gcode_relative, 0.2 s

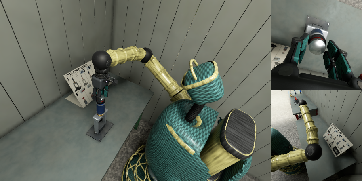R 492 225 341, 1 1 -100, -26 97 1, 49. Camera 65 564 887, 40 -65 -65, -74 -64 18

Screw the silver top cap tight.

G91 G1 X0.0 Y-0.3 Z0.0 A0.2 B0.1 C12.2 S30.7
